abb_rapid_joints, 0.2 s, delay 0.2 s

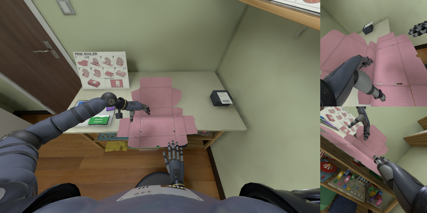R joints -8 31 -81 110 -78 -79 99, 264 -63 773, 58 1 -82, 82 1 58, 29, tips 55 104 74, 27 143 97, 4 153 102, -18 145 98, -40 123 85. L joints 47 49 -65 101 82 -49 -23, 489 125 880, -6 -10 -99, -44 89 -7, 96, tips 15 12 123, 21 -106 124, 4 -106 125, -12 -106 122, -27 -101 104. Torso joints 746. Base. Head 0 52. Camera 126 0 1450, 62 0 -79, 0 -100 0
T_ROB_R: MoveAbsJ [-8.2,31.1,-81.0,109.9,-77.5,-78.9,99.2], vmax, fine, tool0;
T_ROB_R: g_MoveTo 29.4;
T_ROB_R: Set_thumb [55.4,103.6,74.5];
T_ROB_R: Set_index [26.8,143.0,97.1];
T_ROB_R: Set_middle [4.5,153.1,101.9];
T_ROB_R: Set_ring [-17.7,145.1,97.5];
T_ROB_R: Set_little [-39.9,123.3,85.1];
T_ROB_L: MoveAbsJ [47.2,48.5,-65.1,101.2,81.9,-49.4,-22.5], vmax, fine, tool0;
T_ROB_L: g_MoveTo 96.0;
T_ROB_L: Set_thumb [15.5,11.9,123.1];
T_ROB_L: Set_index [21.4,-105.7,123.8];
T_ROB_L: Set_middle [4.0,-105.9,125.2];
T_ROB_L: Set_ring [-12.5,-106.1,122.0];
T_ROB_L: Set_little [-27.3,-101.0,104.0];
Set_torso [745.8];
Set_base [0.0,0.0,0.0];
Set_head [-0.1,52.0];

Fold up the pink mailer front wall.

T_ROB_R: MoveAbsJ [-8.1,31.0,-81.0,109.9,-77.4,-79.0,99.0], vmax, fine, tool0;
T_ROB_R: g_MoveTo 29.3;
T_ROB_R: Set_index [26.8,143.1,97.0];
T_ROB_R: Set_middle [4.6,153.0,102.5];
T_ROB_R: Set_ring [-17.6,145.0,97.6];
T_ROB_R: Set_little [-39.9,123.3,85.2];
T_ROB_L: MoveAbsJ [51.7,36.2,-69.1,92.4,83.2,-57.4,-39.3], vmax, fine, tool0;
T_ROB_L: Set_thumb [15.5,11.8,123.2];
T_ROB_L: Set_index [21.4,-105.9,123.7];
T_ROB_L: Set_middle [4.1,-106.1,125.2];
T_ROB_L: Set_ring [-12.4,-106.3,121.9];
T_ROB_L: Set_little [-27.6,-104.1,102.1];
Set_base [-0.1,0.0,0.0];
Set_head [-0.2,51.9];
